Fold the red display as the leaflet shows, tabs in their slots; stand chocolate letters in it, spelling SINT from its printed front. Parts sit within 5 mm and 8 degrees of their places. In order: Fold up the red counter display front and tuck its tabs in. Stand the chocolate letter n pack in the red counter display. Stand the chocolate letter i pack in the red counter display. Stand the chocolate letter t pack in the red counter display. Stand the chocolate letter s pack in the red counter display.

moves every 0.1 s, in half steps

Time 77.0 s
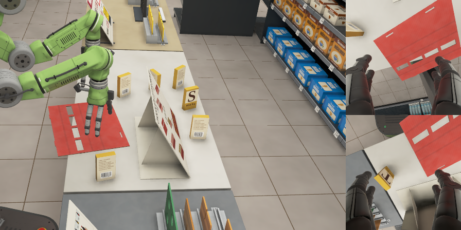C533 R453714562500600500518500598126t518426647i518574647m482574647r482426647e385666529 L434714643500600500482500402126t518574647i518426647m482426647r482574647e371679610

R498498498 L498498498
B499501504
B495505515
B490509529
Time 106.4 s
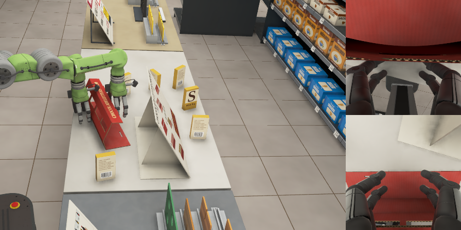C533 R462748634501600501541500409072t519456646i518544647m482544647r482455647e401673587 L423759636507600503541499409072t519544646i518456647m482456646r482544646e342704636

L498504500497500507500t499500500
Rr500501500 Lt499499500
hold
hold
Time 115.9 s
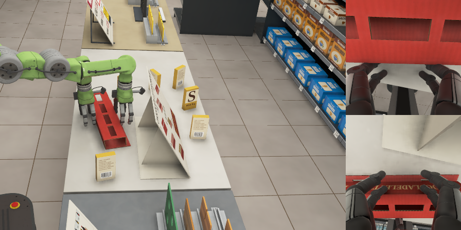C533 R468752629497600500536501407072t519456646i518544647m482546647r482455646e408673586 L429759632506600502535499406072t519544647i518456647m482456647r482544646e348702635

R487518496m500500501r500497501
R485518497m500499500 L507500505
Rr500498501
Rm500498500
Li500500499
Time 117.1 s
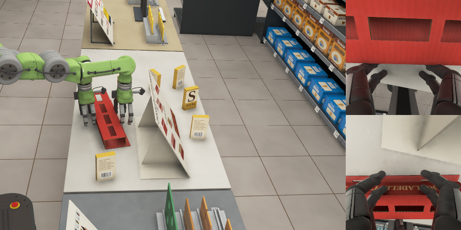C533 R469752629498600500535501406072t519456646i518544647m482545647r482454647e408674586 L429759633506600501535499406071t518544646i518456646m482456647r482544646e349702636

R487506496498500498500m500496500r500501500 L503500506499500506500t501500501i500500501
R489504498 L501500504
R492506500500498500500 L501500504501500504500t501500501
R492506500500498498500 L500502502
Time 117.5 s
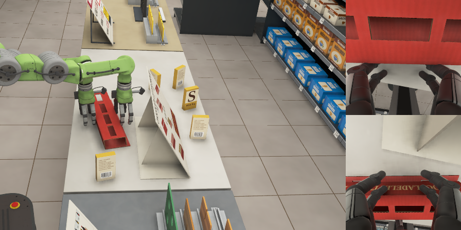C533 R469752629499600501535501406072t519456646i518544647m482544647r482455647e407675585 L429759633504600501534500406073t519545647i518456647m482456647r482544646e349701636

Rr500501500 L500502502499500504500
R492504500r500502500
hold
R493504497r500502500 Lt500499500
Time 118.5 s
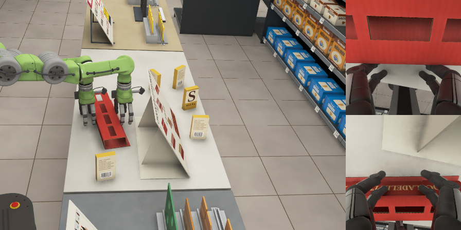C533 R469752629500600500535500406072t519456646i518544647m482543647r482456646e406675585 L429759633503600501534500406071t519543646i518456646m482456647r482544646e350701636

R491512496 L501500504t500500501
R491516496499500504500
R489516496 L503500504500500502500
R489514494m500501500
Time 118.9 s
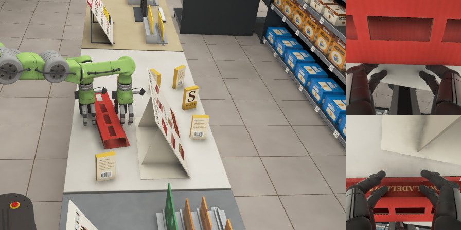C533 R469753629499600501534501406072t519456646i518544647m482543646r482456646e408674586 L429759633503600501534500406072t518544647i518456646m482456647r482544646e350701636

R487516494496498503500 L505502505
L507502505498500502500i500499501
R484518493r500502501
R482520493m500501500 L507500507
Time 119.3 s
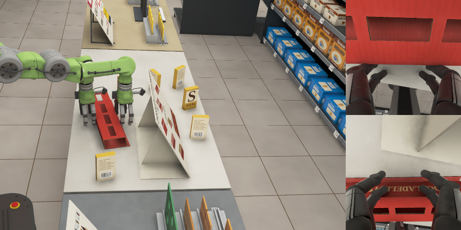C533 R469753629498600500534501406072t519456646i518544647m482543646r482456646e408674586 L429759633503600500533499406073t518544647i518455647m482456647r482544646e351701636

R482522493497498505500 L509502506
L509502506
R480522492m500501500r500501501
Li500501500
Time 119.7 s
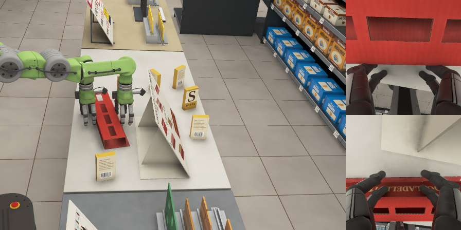C533 R469753629498600501533501406072t519456646i518544647m482543646r482457646e408673586 L430760633503600500533499406073t518544647i518455647m482456647r482544646e351701636

Rm500502501
Lt501499500
Li500501499
Li500502499
Rr500501502 L509500506
R478522492497498505500 Li500501500
hold
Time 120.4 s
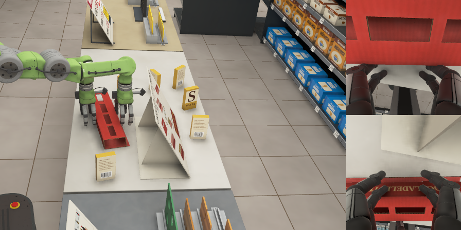C533 R469753629498600501533501406072t519456646i518544647m482544647r482457647e408674586 L430760633503600500533499406072t519544647i518456646m482456647r482544646e351701636

R478522490495498505500r500500501 L512500508
R476522490495498507500m500502500 L512500508501500504500
Lt500499500i500501501
R476518492m500502500r500499500 L512500508
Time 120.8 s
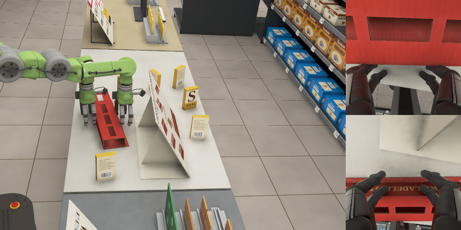C533 R469754629497600500532501405072t519456646i518544647m482544647r482457647e409673586 L430760633503600500532499405072t518544647i518456646m482456647r482544646e351701636

R474518493495498505500
hold
R474520493497496507500 L514500508
Rm500502499r500498500 Lt502500499
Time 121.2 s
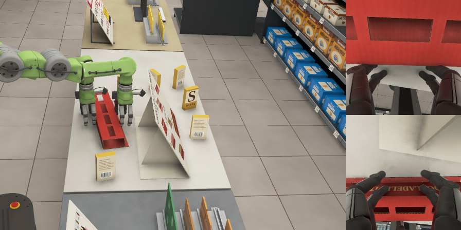C533 R469754628496600500531501405072t519456646i518544647m482544647r482457647e409673586 L430760633503600500532499405072t518544646i518455647m482456647r482544646e351701636

R474522493 Lt502500500
hold
hold
R478518494496496503500m500501500r500497500 L511498506i500502500
R483516495498496500500 L507498505501498504500
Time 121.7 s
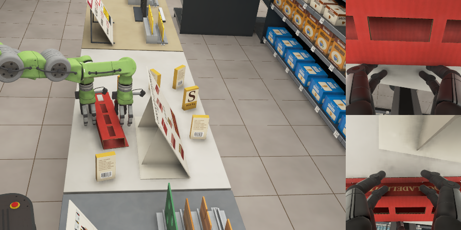C533 R469754628497600500531501405072t519456646i518544647m482544646r482457646e409673586 L430760633503600501532500405072t518544646i518456647m482456647r482544646e351701636

R491510498500498498500 L501498504500500502500
R500504500501498494500 L494494503
R508492500500498490500 L489486504500500502500
R511476502502500489500 L481476508
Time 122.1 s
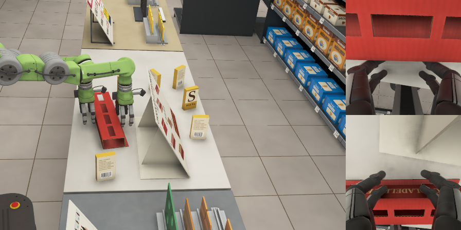C533 R471753629502600501532500405072t519456646i518544647m482545646r482455647e407676585 L428758634504600501531500405071t519544646i518457647m482456647r482544646e349701636

R504460501504500489500m500499500r500501500 L477456517498500502500i500499500
R495450497502500491500 L477438527499500504500t499500500
R483446487501500494500 L479430530499500504500
R474450479501500496500r500501500 L481436528499500504500
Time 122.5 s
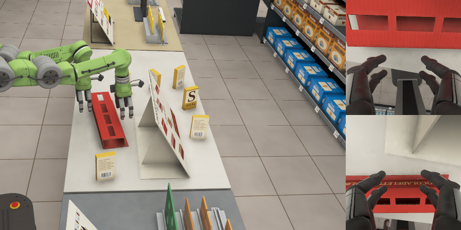C533 R469743627508600503531500405072t519456646i518544647m482544646r482455647e402679582 L424745640502600500531499405071t519544646i518456647m482456647r482544646e347698638

R471464477 L488454521
R476476482 L494474511501500504500
R488488490
L498498500
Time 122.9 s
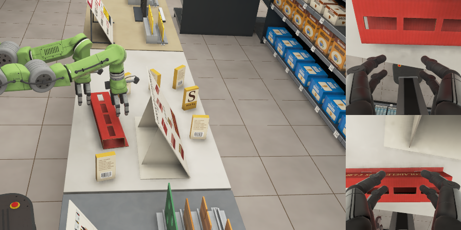C533 R465738625509600503531500405072t519456646i518544647m482544646r482456647e397681579 L423740642500600500531500405071t519544646i518456647m482456647r482544646e347694639

R498500498
hold
L498498498
R498488498e502492502 L498488498e502492500
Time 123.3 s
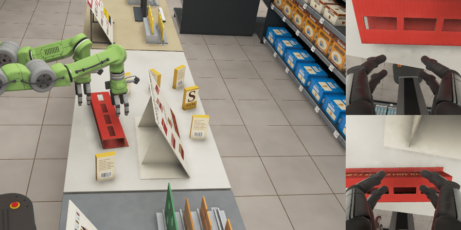C533 R465738625508600503531500405072t519456646i518544647m482544646r482456647e397681579 L423740642500600500531500405071t519544646i518456647m482456647r482544646e347694639

R498474498e502482502 L498474498e502480500
R498464498e502472502 L498464498e504472499
R498466498e502470502 L498466498e504472499
R498470498e502470502 L498470500e502472500
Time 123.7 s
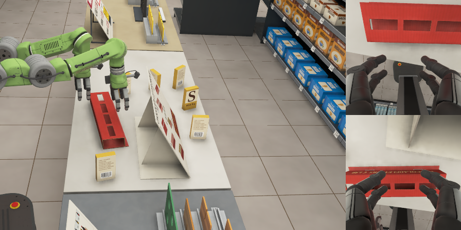C533 R465732625508600503531500405072t519456646i518544647m482544646r482456647e397676579 L423733642500600500531500405071t519544646i518456647m482456647r482544646e347689639

R498472498e502470502 L498472500e502472500
R498470498e502470502 L498470500e502472500
R498472498e502472502 L498472498e502474500
R498472500e502472502 L498472498e502472500
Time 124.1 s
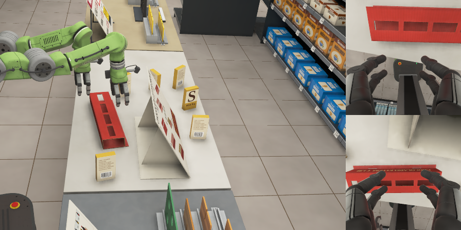C533 R465725624508600503531500405072t519456646i518544647m482544646r482456647e397670579 L423727642500600500531500405071t519544646i518456647m482456647r482544646e347683639

R498472498e502472502 L498474498e502472500
R498472498e502472502 L498472500e502472500
R498472498e502470502 L498472500e502472500
R498472498e502470502 L498472498e502474500
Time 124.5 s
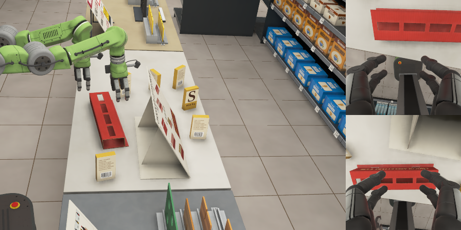C533 R465719625508600503531500405072t519456646i518544647m482544646r482456647e397664579 L423721642500600500531500405071t519544646i518456647m482456647r482544646e347677639

R498480498e502474502 L500480498e502478500
Re502486502 Le502488500
hold
hold
hold
